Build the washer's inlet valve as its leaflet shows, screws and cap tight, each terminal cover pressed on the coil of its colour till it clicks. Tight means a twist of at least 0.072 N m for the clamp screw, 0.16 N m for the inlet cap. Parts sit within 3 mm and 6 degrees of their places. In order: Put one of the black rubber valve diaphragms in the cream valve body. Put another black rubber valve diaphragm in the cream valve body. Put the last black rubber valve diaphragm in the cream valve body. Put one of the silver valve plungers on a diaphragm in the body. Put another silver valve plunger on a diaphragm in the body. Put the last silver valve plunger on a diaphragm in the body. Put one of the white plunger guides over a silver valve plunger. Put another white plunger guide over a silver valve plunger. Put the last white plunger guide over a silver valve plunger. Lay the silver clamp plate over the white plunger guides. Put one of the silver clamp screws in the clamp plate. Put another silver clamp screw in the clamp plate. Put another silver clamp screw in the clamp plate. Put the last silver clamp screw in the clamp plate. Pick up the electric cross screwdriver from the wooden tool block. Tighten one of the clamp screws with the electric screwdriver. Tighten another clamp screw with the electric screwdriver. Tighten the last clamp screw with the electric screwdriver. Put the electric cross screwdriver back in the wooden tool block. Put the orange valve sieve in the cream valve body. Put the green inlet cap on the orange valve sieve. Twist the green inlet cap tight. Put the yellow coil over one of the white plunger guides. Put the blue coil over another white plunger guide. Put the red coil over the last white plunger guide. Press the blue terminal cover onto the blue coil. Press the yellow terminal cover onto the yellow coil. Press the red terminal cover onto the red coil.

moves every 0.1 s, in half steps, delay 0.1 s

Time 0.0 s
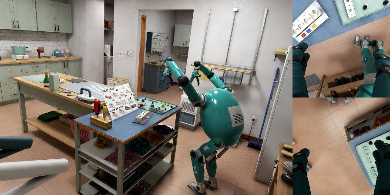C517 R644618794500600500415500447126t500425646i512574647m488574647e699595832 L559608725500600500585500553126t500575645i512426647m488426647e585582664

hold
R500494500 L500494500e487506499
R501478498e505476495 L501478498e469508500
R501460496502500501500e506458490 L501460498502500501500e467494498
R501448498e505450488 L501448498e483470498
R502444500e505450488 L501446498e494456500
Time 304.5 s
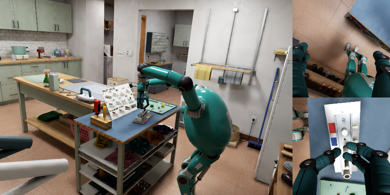C517 R508659694500600500407500537000t500495641i512515644m488507643e566603738 L499607577500600500503500600126t500575645i512426647m488426647e563561539

R562506611499506497500m500508503e575496589
R562508611498508499500
R560508613500506500500t500498501i500499501
R560508613501506498500
R562506611501506498500
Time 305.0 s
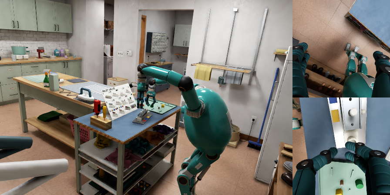C517 R524661725499600500409500542014t500483645i512516647m488515646e587603762 L499607577500600500503500600126t500575645i512426647m488426647e563561539

R562506611499508497500
R562506611498508499500e589488540
R559506612500506500500
R559506612500506500500
R562506611500506500500
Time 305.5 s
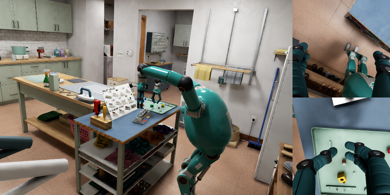C517 R540663755500600499412500547014t500483645i512515647m488515646e611601775 L499607577500600500503500600126t500575645i512426647m488426647e563561539

R562506611500508500500
R560506613501508498500
R560506613503506499500
R560506610502506501500
R559506607500506500500
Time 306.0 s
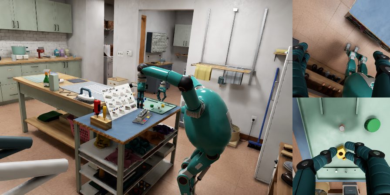C517 R557664786500600500415500553014t500483645i512515647m488515646e630600779 L499607577500600500503500600126t500575645i512426647m488426647e563561539

R555506599e528492498
R549508590503504499500
R540512576502504501500
R534518560
R521528536500502500500
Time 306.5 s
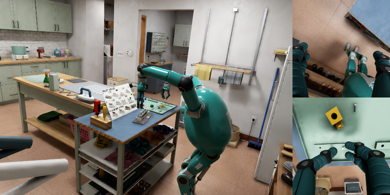C517 R569667810500600499417500556014t500483645i512515647m488515646e637599779 L499607577500600500503500600126t500575645i512426647m488426647e563561539

R509532518
R501522506
hold
hold
R501504498
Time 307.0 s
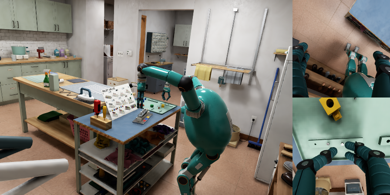C517 R571672814500600499418500557014t500483645i512515647m488515646e637601779 L499607577500600500503500600126t500575645i512426647m488426647e563561539

R500520500503500499500
R499538502
R497544501
R498540499
R500534500
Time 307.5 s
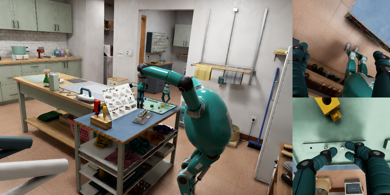C517 R571680814500600500418500557014t500483645i512515647m488515646e636603779 L499607577500600500503500600126t500575645i512426647m488426647e563561539

R500524500
R500512500
R500504500
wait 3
R497500501
hold
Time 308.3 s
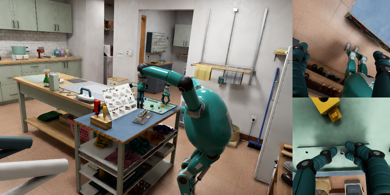C517 R571684814500600500418500557014t500483645i512515647m488515646e635605780 L499607577500600500503500600126t500575645i512426647m488426647e563561539

hold
hold
Rt500508500i500515500m500495500
hold
Rt500506500i500515500
Ri500509500
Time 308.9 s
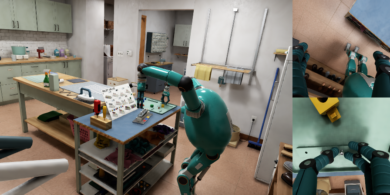C517 R571684814500600500418500557012t500489646i512525647m488512646e635605780 L499607577500600500503500600126t500575645i512426647m488426647e563561539

Rt500502500m500497500
Rm500496500
Rt500503499m500495500
Rm500494499
Rt500503498m500494498
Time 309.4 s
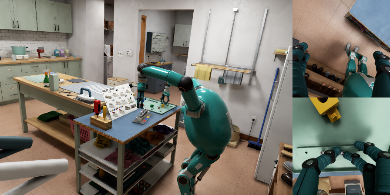C517 R571684814500600500418500557014t500491646i512534647m488510648e635605780 L499607577500600500503500600126t500575645i512426647m488426647e563561539

Rm500494497
hold
hold
R501490498
R501478498
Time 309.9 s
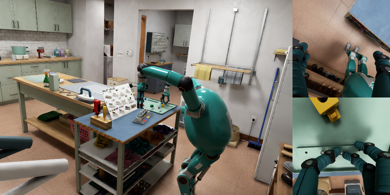C517 R571684814500600500418500557014t500490645i512534647m488509647e635605780 L499607577500600500503500600126t500575645i512426647m488426647e563561539

R500464500
R500458500
R500470500
hold
hold
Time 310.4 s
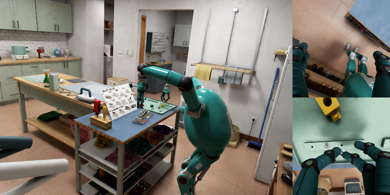C517 R571676814500600500418499557014t500490645i512534647m488509647e636603779 L499607577500600500503500600126t500575645i512426647m488426647e563561539

hold
R490476483500498500500
R479456461
R461460429500496500500e491480496
R445476404500494500500
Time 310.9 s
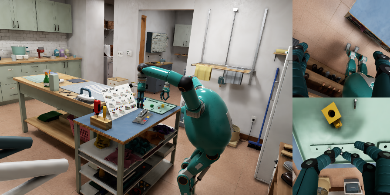C517 R568670808500600501417499556014t500490645i512534647m488509647e637601779 L499607577500600500503500600126t500575645i512426647m488426647e563561539

R437484388500494500500
R435488384498494499500
R433486386498494499500
R435486384498494499500
R435486384500492500500e434504490
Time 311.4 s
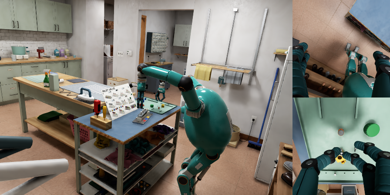C517 R551666778500600501414500551014t500490645i512534647m488509647e627601779 L499607577500600500503500600126t500575645i512426647m488426647e563561539

R435488384500492500500e425500485
R436488385498492499500e416502478
R436486385497492501500e415504472
R433484386499492502500e412504466
R435486384500492500500e410502457
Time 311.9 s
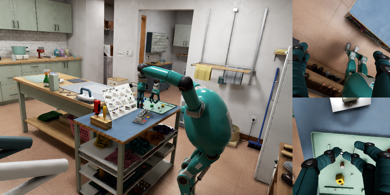C517 R534662746500600500410500544014t500490645i512534647m488509647e607602774 L499607577500600500503500600126t500575645i512426647m488426647e563561539

R436488385500492500500e407502448
R433484386499492502500e409500439
R436490385499494502500e410500430
R435486387499494502500
R439486395500494500500
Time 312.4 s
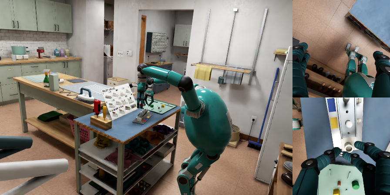C517 R517658715500600500408500538014t500490645i512534647m488509647e582602758 L499607577500600500503500600126t500575645i512426647m488426647e563561539

R448490403500494500500
R453494416499496502500
R462500432499496502500
R474514453
R485526473e486506475
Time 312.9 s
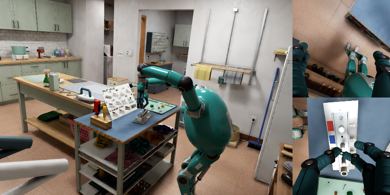C517 R505657692501600500406501534014t500490645i512534647m488509647e566602738 L499607577500600500503500600126t500575645i512426647m488426647e563561539

R492522490
hold
hold
hold
R500510500
R502520501
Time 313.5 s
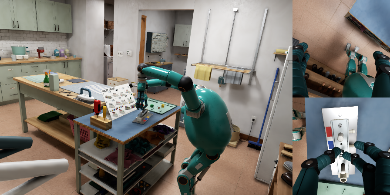C517 R503660690500600499406500534014t500490645i512534647m488509647e564603734 L499607577500600500503500600126t500575645i512426647m488426647e563561539

R502524501502498501500
R500520500
R500512500500500500500
hold
hold
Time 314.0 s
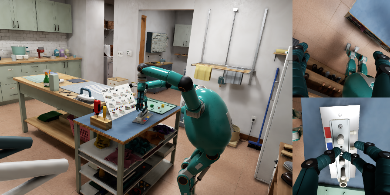C517 R503665690500600500406500533014t500490645i512534647m488509647e564606735 L499607577500600500503500600126t500575645i512426647m488426647e563561539

hold
R498504499
R498510499
R501514498
R500512500
R500510500
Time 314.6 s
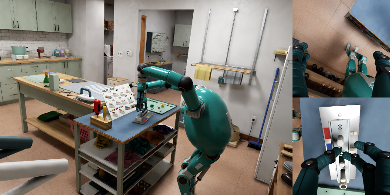C517 R503667690500600500406500534014t500490645i512534647m488509647e563607735 L499607577500600500503500600126t500575645i512426647m488426647e563561539

R500508500
hold
hold
hold
R500502500
R500506500
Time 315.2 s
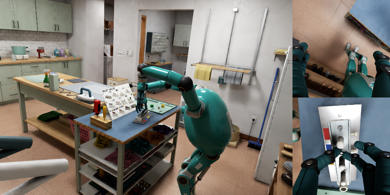C517 R503669690500600500406500534014t500490645i512534647m488509647e563608735 L499607577500600500503500600126t500575645i512426647m488426647e563561539

hold
hold
hold
R500502500
hold
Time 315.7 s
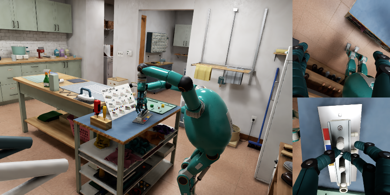C517 R503669689500600500406500534014t500490645i512534647m488509647e563608735 L499607577500600500503500600126t500575645i512426647m488426647e563561539

hold
hold
Rt500498500m500504500
Rt500496500m500507500
Rt500495500m500509500
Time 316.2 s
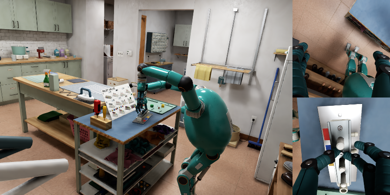C517 R503670689500600500406500534016t500489645i512534647m488511647e563609735 L499607577500600500503500600126t500575645i512426647m488426647e563561539

Rm500509500
Rm500508501
Rt500499501m500506503
hold
hold
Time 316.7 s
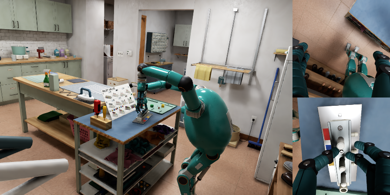C517 R503669689500600500406500534020t500487645i512534647m488516646e563608735 L499607577500600500503500600126t500575645i512426647m488426647e563561539

hold
Rt500502500m500494500
Rt500503501m500490500
Rt500503500m500488499
R500502500t500501500m500495500
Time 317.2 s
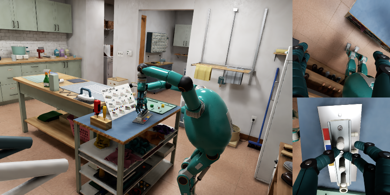C517 R503670690500600500406500534015t500490646i512534647m488510647e563608735 L499607577500600500503500600126t500575645i512426647m488426647e563561539

Rt500499499m500501499
Rt500496500m500502499
Rt500488499m500508499
Rt500484499m500511500
Rt500481500m500514502
Rt500483502m500514504
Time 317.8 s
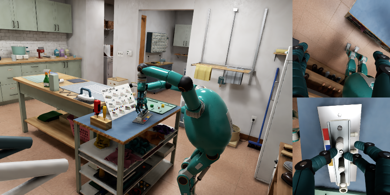C517 R503669690500600500406500534024t500482643i512534647m488514646e563608735 L499607577500600500503500600126t500575645i512426647m488426647e563561539

Rt500493504m500509505
Rt500507502m500500503
Rt500512500m500494502
Rt500511499m500491501
Rt500513498m500490500
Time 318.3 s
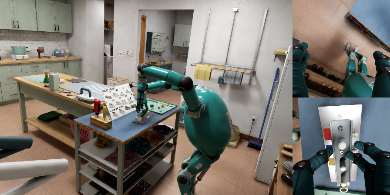C517 R503669689500600500406500533031t500476647i512534647m488514649e563608735 L499607577500600500503500600126t500575645i512426647m488426647e563561539

Rt500518497m500491499
Rt500519496m500493496
Rm500498497
Rm500504498
Rm500504497
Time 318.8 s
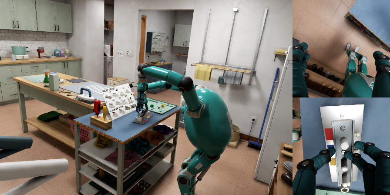C517 R504669689500600500406500533026t500480648i512534647m488514649e563608735 L500607577500600500503500600126t500575645i512426647m488426647e563561539

Rm500503497
Rm500499497
Rm500497500
Rt500495499m500497502
Rt500481499
Rt500482498m500497502
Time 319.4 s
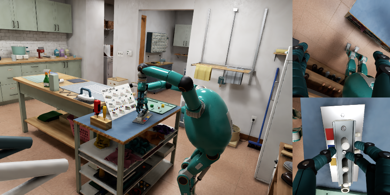C517 R504669689501600499406501533027t500480648i512534647m488515647e563608735 L500607577500600500503500600126t500575645i512426647m488426647e563561539

Rt500482497m500498501
Rt500486498m500501501
Rt500494500m500503501
Rt500500501m500505500
Rm500507500
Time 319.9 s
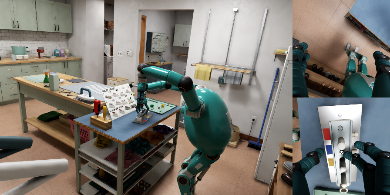C517 R503670689500600500406500534050t500455645i512534647m488512648e563609735 L499607577500600500503500600126t500575645i512426647m488426647e563561539

Rt500502501m500508500
Rm500509501
Rm500508502
Rm500507504
Rm500504504
